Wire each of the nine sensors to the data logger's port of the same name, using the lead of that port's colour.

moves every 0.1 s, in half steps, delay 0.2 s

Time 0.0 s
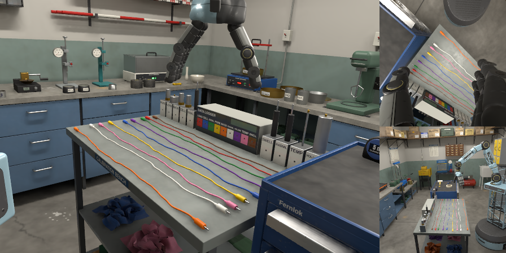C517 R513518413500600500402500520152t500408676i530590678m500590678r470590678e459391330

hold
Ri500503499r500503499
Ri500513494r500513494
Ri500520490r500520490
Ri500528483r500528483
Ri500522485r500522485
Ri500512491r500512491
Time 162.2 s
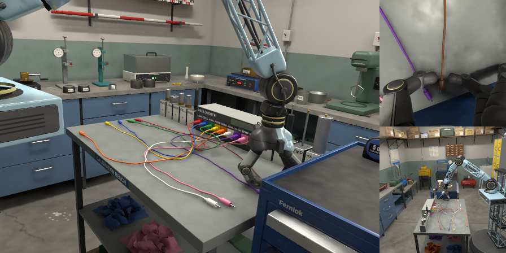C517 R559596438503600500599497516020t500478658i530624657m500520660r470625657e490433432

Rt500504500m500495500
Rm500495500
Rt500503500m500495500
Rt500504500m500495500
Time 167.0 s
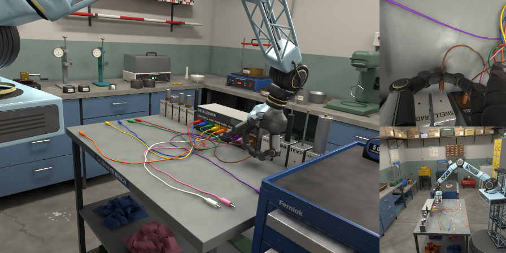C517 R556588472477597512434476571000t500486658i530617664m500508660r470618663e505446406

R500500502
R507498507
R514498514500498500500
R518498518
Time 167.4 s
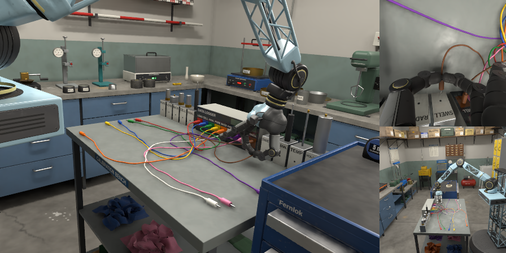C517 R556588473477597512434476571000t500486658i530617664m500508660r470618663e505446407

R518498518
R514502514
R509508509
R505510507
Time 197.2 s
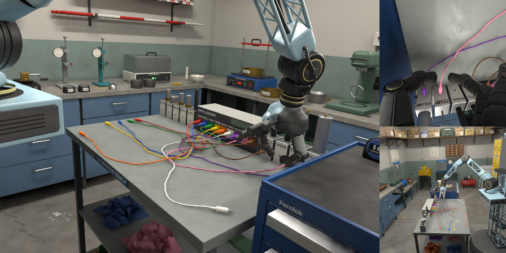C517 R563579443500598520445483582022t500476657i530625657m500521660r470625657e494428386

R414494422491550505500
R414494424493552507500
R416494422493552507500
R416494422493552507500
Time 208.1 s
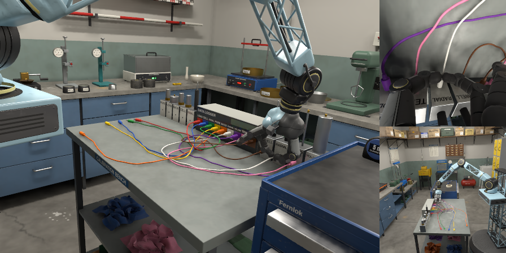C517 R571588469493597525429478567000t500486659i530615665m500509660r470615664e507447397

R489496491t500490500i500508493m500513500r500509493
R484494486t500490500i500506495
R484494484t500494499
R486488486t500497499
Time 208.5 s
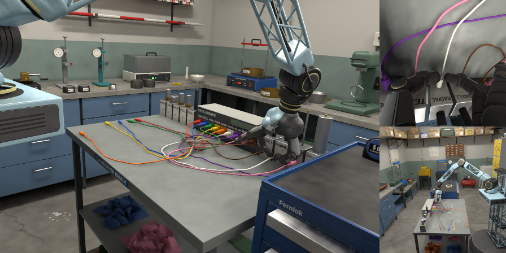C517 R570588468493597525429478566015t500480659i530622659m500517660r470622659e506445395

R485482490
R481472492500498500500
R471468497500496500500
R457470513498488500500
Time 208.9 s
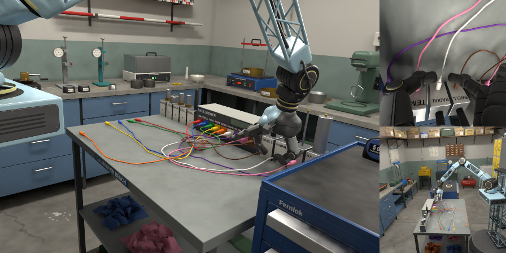C517 R567584466493596525428478566022t500476658i530625657m500521660r470624657e503441393

R444476533496480500500t500501500
R428486555496470500500
R419492566496464498500
R416496571496462498500
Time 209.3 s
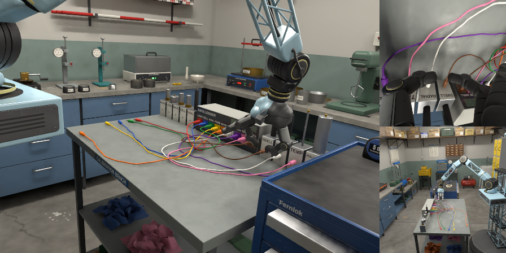C517 R557579470491597523422479559022t500476658i530625657m500521660r470624657e499435396

R414496575496462498500
R414498575496464498500
R414498575496464498500
R416498575496462497500
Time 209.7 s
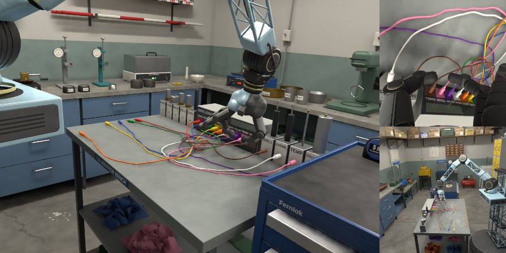C517 R539578485487598517408482535022t500476658i530625657m500521660r470624657e496432406

R414498575496462497500
R414498573498462498500
R414496573498462498500
R416496571498464496500
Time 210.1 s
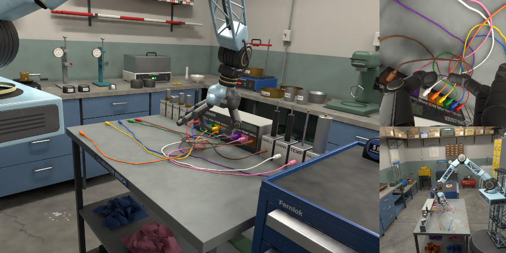C517 R521578500486598510402485509022t500477658i530625657m500521660r470624657e493431419

R414496575498464496500
R414498575498462496500
R416498573498462496500
R414498573500464496500
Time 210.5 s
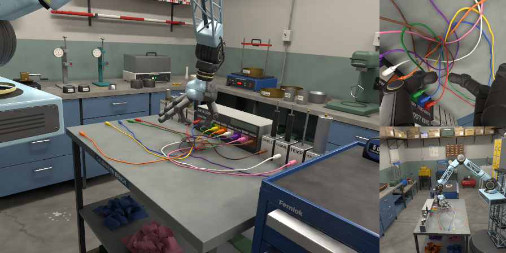C517 R503577516486599505402487483022t500477658i530625657m500521660r470624657e488431432

R412498573500464496500
R414498573500462496500
R416498573499462494500
R416496575501464494500
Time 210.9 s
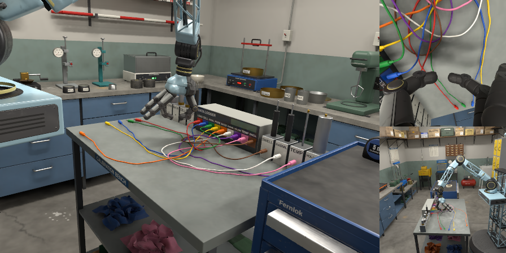C517 R485577531489599500410490457022t500477658i530625657m500521660r470624657e483432446

R412496573502464496500
R414498573502462496500
R416498573502462496500
R414498573502464496500
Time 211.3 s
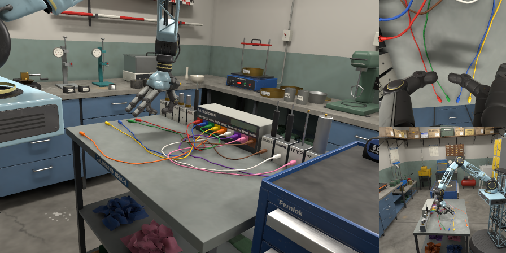C517 R467576547493600498425493434022t500477658i530625657m500521660r470624657e476436460

R416498573502464496500
R421498566503466496500
R433498559503470496500
R449498543502478498500
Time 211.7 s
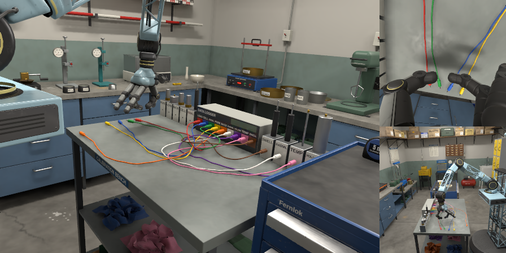C517 R450576562497600497446495416022t500477658i530625657m500521660r470624657e468440473

R467498528502486498500
R485498512
R496498502
hold
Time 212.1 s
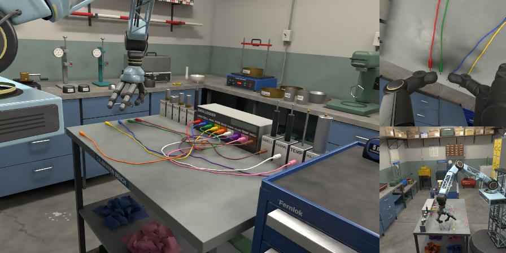C517 R440576570499600497458497409022t500477658i530625657m500521660r470624657e463443478

hold
R500508498500504500500
R502516498500512500500
R502532498500520500500
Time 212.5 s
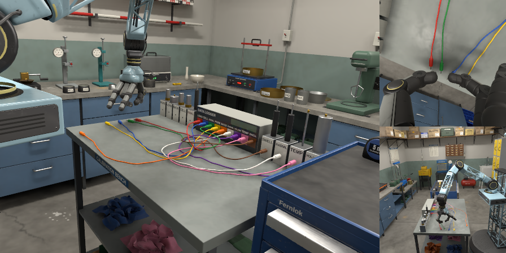C517 R440576570499600498458498409022t500477658i530625657m500521660r470624657e463443478

R503544496500528500500
R503554494500534502500
R505556493500534502500
R503550494500528500500
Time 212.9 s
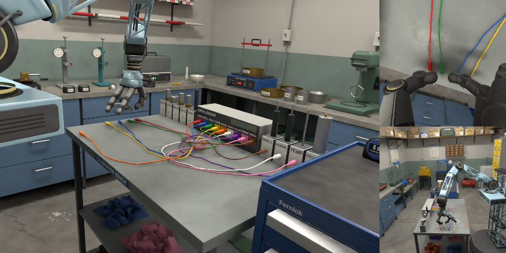C517 R440583570499600498444497417022t500477658i530625657m500521660r470624657e463446481

R501540494500522500500
R497528490502512500500
R499518488502506500500
R497508490
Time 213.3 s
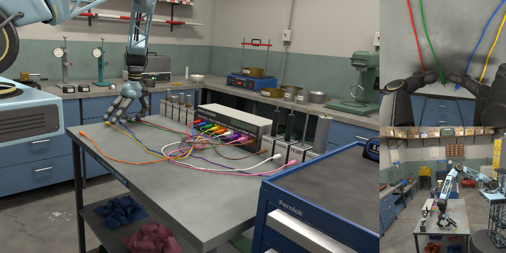C517 R441593569498600498429497430022t500477658i530625657m500521660r470624657e462449484

R497504494
Rt500499500
hold
hold
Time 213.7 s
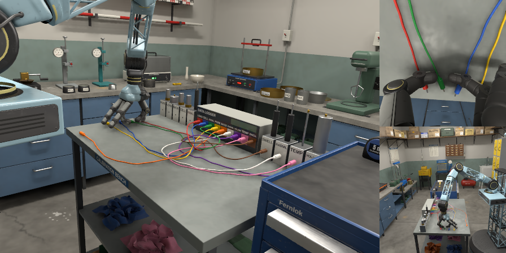C517 R440595567498600499428498431022t500477658i530625657m500521660r470624657e462449484

hold
Rt500500501
hold
R500500502t500503500m500497500
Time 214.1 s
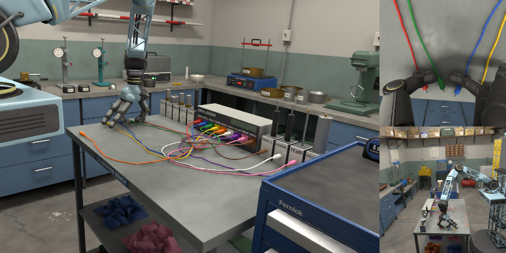C517 R440595567498600499428498431022t500476658i530625657m500521660r470624657e462449484

R499500506t500505500m500495500
R499500508t500505500
R499500506t500504500m500495500
Rt500503500m500495500
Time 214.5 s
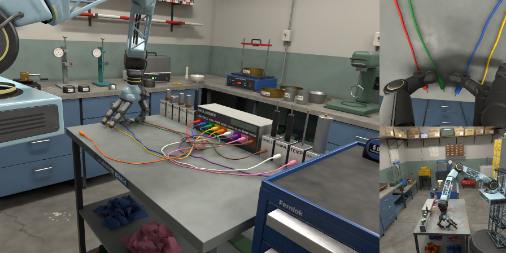C517 R440595568498600499428498431016t500479658i530625657m500518660r470624657e461449484

Rt500503500m500495500
Rt500504500m500495500
Rt500504500m500495500
Rt500504500m500495500
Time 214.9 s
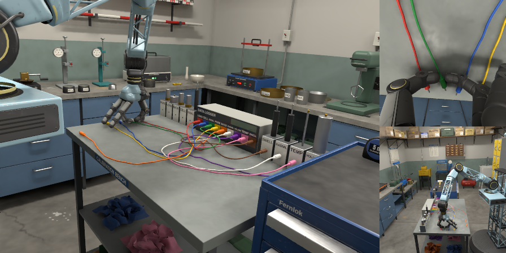C517 R440595568498600499428498431007t500482658i530625657m500513660r470624657e461449484

Rt500504500m500495500
Rt500500499m500499500
Rt500501499i500499501m500498498r500498502
R500496500t500502498i500495504m500495496r500494505
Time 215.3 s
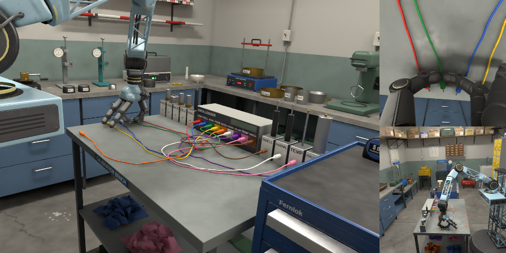C517 R440595568498600499428498431000t500486658i530625657m500508661r470624657e461449484

R500488500t500504497i500491507m500493495r500493506
R500478500i500492507m500494496r500492506
R500470500t500504498i500492506m500493497r500492506
R500472500i500492506r500492506
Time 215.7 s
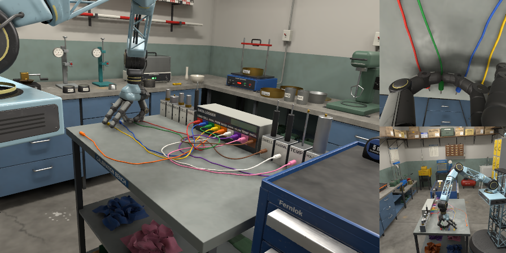C517 R440593568498600499428498431000t500486657i530618662m500508660r470619662e461448483

Ri500492505r500492505
Ri500492505m500493496r500492505
Ri500492505r500492505
Ri500492505r500492505
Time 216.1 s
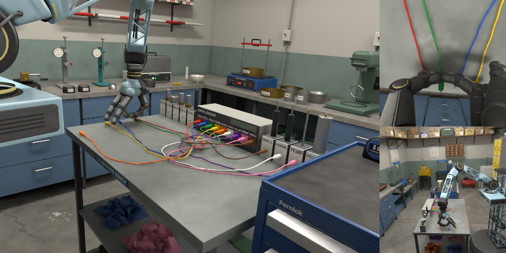C517 R440589568498600499428498431000t500486658i530609669m500507660r470609669e461446482

R502494498498502500500m500494496r500492505
R504484498496504500500t500503498m500495497r500493504
R508474497496510502500i500499500m500496497r500496502
R515464492497520504500t500503499i500501499r500499500
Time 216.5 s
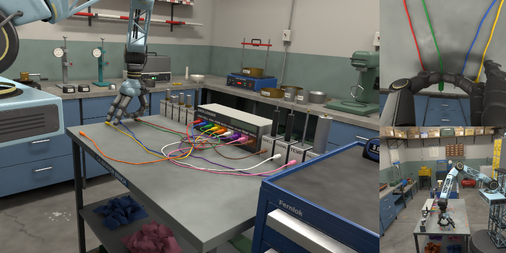C517 R440588568498600498427497431000t500486658i530600674m500507660r470600674e461445482

R527462487495532505500m500496498
R538466481495542505500t500502499i500500499r500502498
R547474476497552504500i500500499m500496498r500503498
R555484471498558502500i500501499r500504498
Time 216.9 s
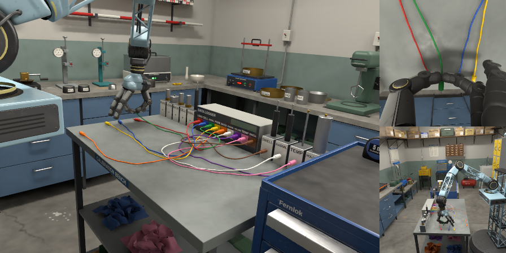C517 R444581566494600496417493445000t500486658i530601674m500508660r470598675e463441478

R557492471498560500500i500503499r500504498
R557498471496560500500i500503499r500503498
R559500471496560500500i500502499m500497498r500503499
R559500471498560500500i500501499r500502499
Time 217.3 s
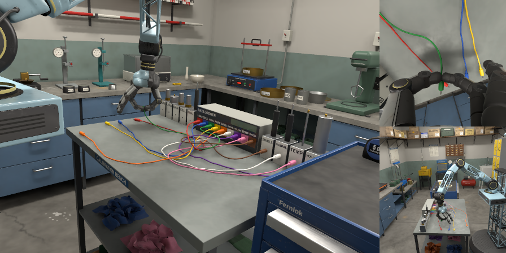C517 R455578560491600497402491485000t500486658i530602673m500508660r470602673e465436472

R559500471498560500500i500501499
R557504469498560500500
R559510471498560500500
R557516473498558500500
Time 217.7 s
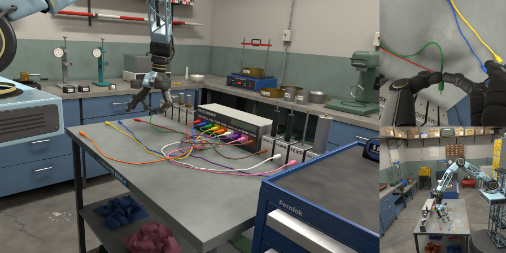C517 R468579554490599500405490529000t500486658i530604672m500508660r470604672e466433467

R556522479498552502500
R555528491498540502500
R553528504498528504500
R544528517498516504500
